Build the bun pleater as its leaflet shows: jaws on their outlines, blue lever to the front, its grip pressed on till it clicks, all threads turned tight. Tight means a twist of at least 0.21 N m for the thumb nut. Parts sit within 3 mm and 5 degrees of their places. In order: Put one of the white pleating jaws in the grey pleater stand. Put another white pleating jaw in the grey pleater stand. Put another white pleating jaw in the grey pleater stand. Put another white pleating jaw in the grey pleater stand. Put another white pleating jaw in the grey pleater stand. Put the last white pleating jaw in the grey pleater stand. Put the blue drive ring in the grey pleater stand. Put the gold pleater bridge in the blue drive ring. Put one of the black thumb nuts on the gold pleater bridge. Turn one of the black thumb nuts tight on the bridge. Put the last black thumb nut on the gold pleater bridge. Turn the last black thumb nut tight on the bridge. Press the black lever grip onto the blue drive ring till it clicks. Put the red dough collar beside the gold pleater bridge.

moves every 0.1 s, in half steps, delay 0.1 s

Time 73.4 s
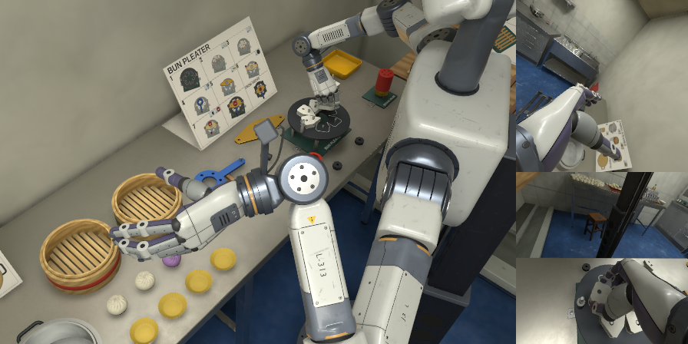C548 R575776586532594510530500405023t516520624i515572625m506545563r490543556l478542551e606685574 L462638362410522538538496592096t515512623i521394624m504394625r487393622l472396602e539682311

R498510500
R500508500
R500508500
R500508500
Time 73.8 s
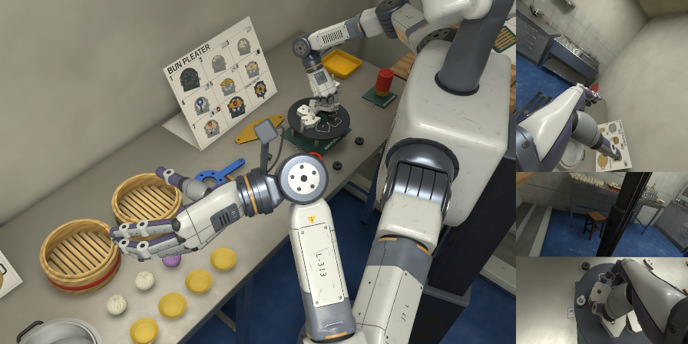C548 R575778586532594510530500405024t516520624i515572625m506545563r490543556l478542551e606686574 L462638362410522538538496592096t515512623i521394624m504394625r487393622l472396602e539682311

R500510500
R502512502
R500514502
R500512502
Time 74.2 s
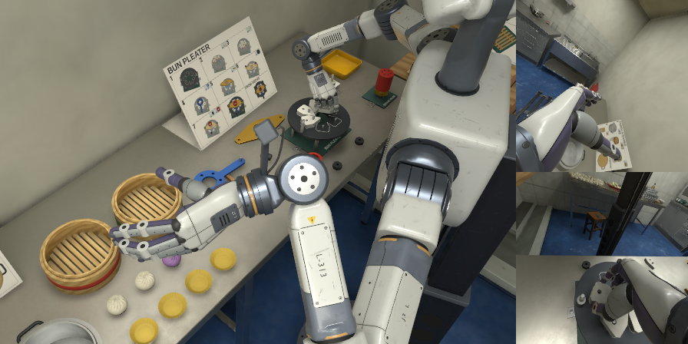C548 R575780586532594510530500405023t516520624i515572625m506545563r490543556l478542551e605688573 L462638362410522538538496592096t515512623i521394624m504394625r487393622l472396602e539682311

R500508500
hold
Rt501529492
hold
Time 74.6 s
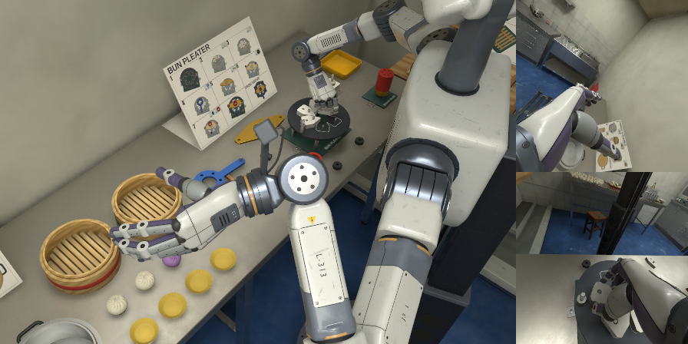C548 R575781585532594510530500405024t516520624i515572625m506545563r490543556l478542551e604689573 L462638362410522538538496592096t515512623i521394624m504394625r487393622l472396602e539682311

R500500502
hold
hold
Rt501515497i502485497
Rt500499500i500499500
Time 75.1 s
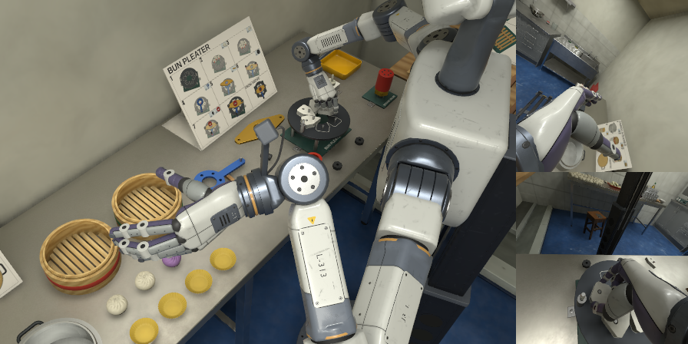C548 R575781586532594510530500405023t515520624i515572625m506545563r490543556l478542551e604689573 L463638361410522538538496592096t515512623i521394624m504394625r487393622l472396602e539682311

Rt500498500i500502500
Rt500496500i500504500
Rt500494500i500505500m500499503r500499502l500499501
Rt500495500i500505500m500499506r500500504l501497503
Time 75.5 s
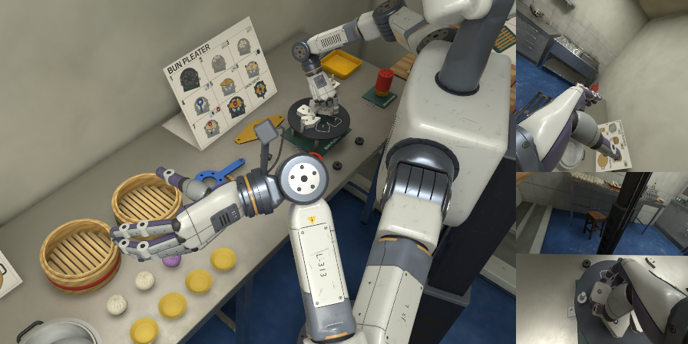C548 R575781586532594510530500405027t515518624i515576625m506545563r490543556l478542551e604689573 L462638362410522538538496592096t515512623i521394624m504394625r487393622l472396602e539682311

Rt500498500i500502500m500500507r500499504l500499504
Rm500500506r500498506l500499503
R500490500500504500500i500499500m500500506r500498505l500501504
R500472500500512500500r500499504l501499505
